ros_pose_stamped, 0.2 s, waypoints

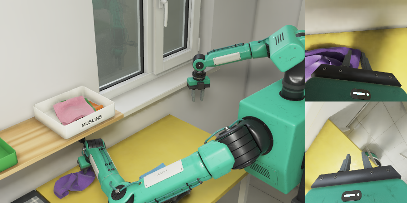R 682 -256 943, 0 0 -100, -50 -87 0, 34. L 734 401 796, 46 -8 -89, -19 -98 -1, 29. Base. Camera -458 1077 1907, 65 -58 -49, -67 -75 0
right_pose: {position: {x: 0.6817, y: -0.2562, z: 0.9426}, orientation: {x: 0.966, y: -0.258, z: -0.001, w: 0.000}}
right_gripper: {position: 0.0345}
left_pose: {position: {x: 0.7344, y: 0.4011, z: 0.7962}, orientation: {x: 0.966, y: -0.096, z: 0.239, w: 0.018}}
left_gripper: {position: 0.0294}
base: {forward: 0.0000, left: 0.0000, turn_left: 0.000}

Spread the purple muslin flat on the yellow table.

right_pose: {position: {x: 0.6818, y: -0.2562, z: 0.9425}, orientation: {x: 0.966, y: -0.258, z: -0.001, w: 0.000}}
left_pose: {position: {x: 0.7347, y: 0.4003, z: 0.7959}, orientation: {x: 0.966, y: -0.096, z: 0.238, w: 0.018}}
left_gripper: {position: 0.0264}
base: {forward: -0.0001, left: 0.0000, turn_left: 0.000}
